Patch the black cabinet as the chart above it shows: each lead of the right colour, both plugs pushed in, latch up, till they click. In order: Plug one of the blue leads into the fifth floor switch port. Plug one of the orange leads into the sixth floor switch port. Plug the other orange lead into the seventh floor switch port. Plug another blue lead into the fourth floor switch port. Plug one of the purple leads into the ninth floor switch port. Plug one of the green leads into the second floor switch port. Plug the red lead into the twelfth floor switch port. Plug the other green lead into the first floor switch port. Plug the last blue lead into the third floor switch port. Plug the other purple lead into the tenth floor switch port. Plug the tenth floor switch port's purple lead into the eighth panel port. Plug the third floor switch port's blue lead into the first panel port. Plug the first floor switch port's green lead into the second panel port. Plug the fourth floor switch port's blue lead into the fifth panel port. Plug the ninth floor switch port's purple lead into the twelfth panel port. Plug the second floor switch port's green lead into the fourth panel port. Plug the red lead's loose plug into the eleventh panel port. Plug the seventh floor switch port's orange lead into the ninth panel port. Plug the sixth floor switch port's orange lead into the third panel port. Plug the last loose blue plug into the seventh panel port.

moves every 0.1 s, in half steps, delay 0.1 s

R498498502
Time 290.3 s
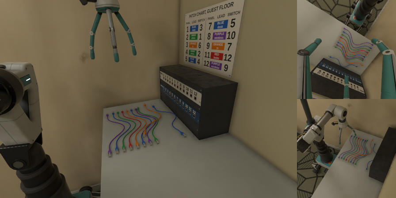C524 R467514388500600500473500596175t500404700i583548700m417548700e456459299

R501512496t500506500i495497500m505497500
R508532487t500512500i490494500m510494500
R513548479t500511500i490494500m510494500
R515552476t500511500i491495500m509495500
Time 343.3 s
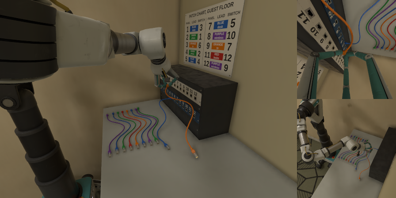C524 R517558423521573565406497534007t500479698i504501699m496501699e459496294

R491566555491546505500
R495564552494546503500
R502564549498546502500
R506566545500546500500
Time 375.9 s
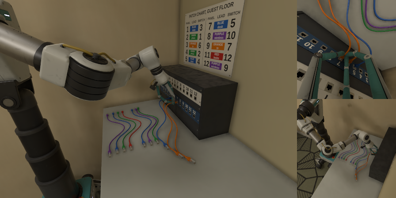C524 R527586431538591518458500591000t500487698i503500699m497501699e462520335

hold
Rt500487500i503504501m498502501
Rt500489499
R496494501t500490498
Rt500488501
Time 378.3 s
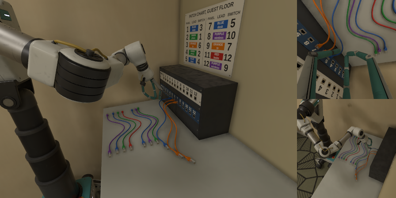C524 R501581440524591534420499560016t500471700i506503700m495503700e462517327

R437516534500452502500
R437516534500452502500
R439514534500452502500
R439516534500452502500
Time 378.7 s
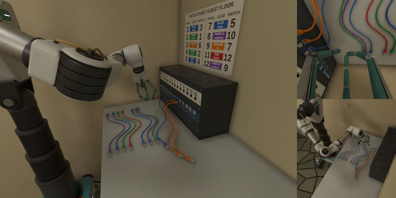C524 R492584445514591539408498538016t500471700i506503700m495503700e462517328

R441516535500452502500
R439516536500450502500
R437516536500450502500
R438516538500452502500
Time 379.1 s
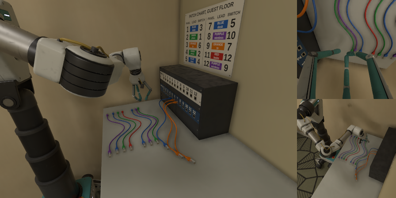C524 R481587451502591541401497511016t500471700i506503700m495503700e463516331

R438516538500452502500
R439514536500452502500
R439514536500452502500
R441514537500454502500
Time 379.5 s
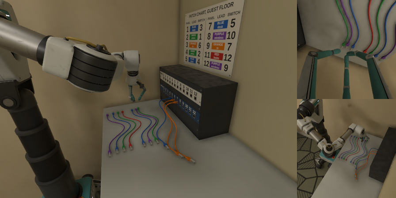C524 R468590458487591539402496478016t500471700i506503700m495503700e464515340

R447514531500460502500
R458510525498468500500
R476506515
R487500508500490500500
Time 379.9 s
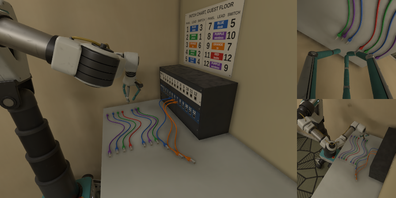C524 R459593462478591535410495457016t500471700i506503700m494503700e464515347

hold
hold
hold
R503512492
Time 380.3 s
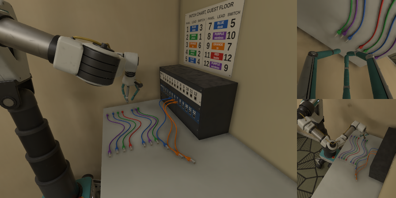C524 R459593463477591534411495454016t500471700i506503700m494503700e464515347

R509528481
R514544472
R514552470
R511550477
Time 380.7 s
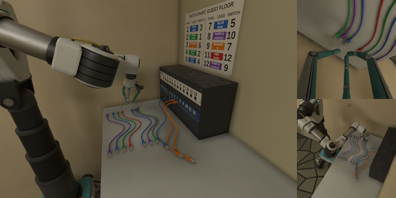C524 R460597460477591534411495454016t500471700i506503700m494503700e463517346

R506542487
R501528494
hold
hold
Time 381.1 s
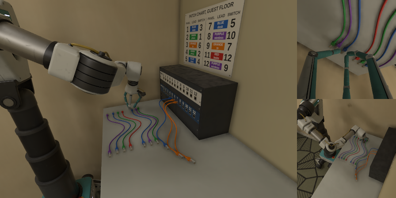C524 R462604457477591534411495454016t500471700i506503700m494503700e461520344

hold
hold
R498510502498500500500
R498522502e499502510
R498522502
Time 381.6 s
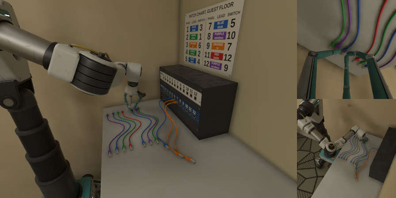C524 R462605457477591534411495454016t500471700i506503700m494503700e461520344

R500512502498500500500t500498500
Rt500493501
Rt500493501i500499500
hold
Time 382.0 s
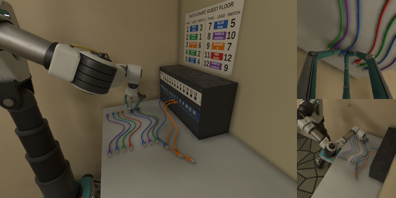C524 R462608457477591533411494454016t500471699i505504700m494504700e461520345

Rt500497501
Rt500503500i497498500m504498499
Rt500505500
Rt500505500
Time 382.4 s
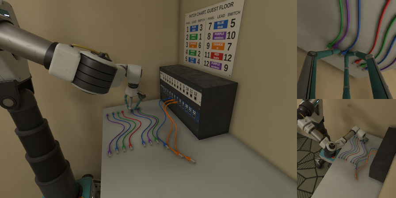C524 R462608457477592533411495454014t500472700i505502700m495503700e461520345

Rt500505500
Rt500505500
Rt500505500
Rt500501500
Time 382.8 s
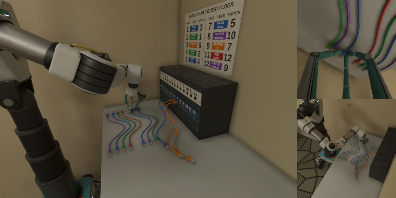C524 R462608457477592533411495454010t500477700i504502700m494502700e461520345

Rt500505498i492495496m509496496
Rt500510497i485491493m515492493
Rt500514495i480489490m520490490
Rt500509498i486493494m514494494
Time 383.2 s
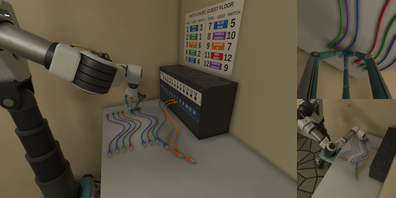C524 R462608457477592533411494454007t500479698i503501699m496501699e461520345

Rt500508498
hold
R496496499
R498490500
R498476502
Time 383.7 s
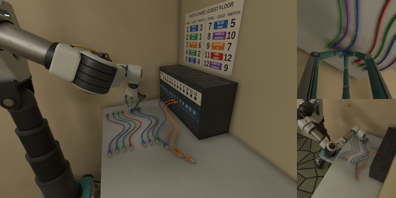C524 R462608457477592533411494454007t500479699i504502699m495501699e461520345

R498458502
R504446503502506500500
R516446502504516501500
R530454500506528503500
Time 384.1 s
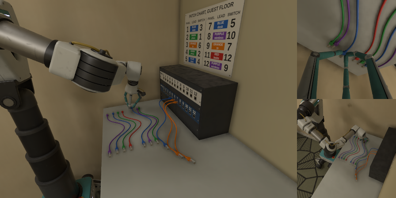C524 R462603457477591534411494455007t500479699i504502699m495501699e462518344

R542464500508538503500
R546470502510544503500
R548474502512546502500
R548474502512546500500
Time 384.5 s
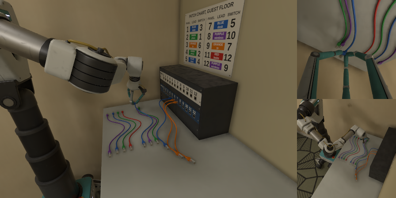C524 R470595458485589542403495476007t500479699i504502699m495501699e462518337

R548474500512546498500
R549474498512546498500
R547474498512546498500
R547474496510546497500
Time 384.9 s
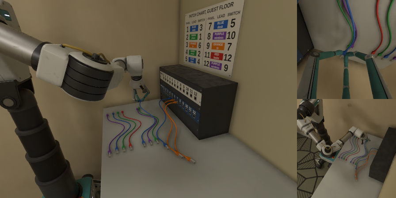C524 R480591458498586551400496503007t500479699i504502699m495501699e460521331

R545474496510546497500
R545474496511546495500
R547476494511546493500
R547478494509546493500
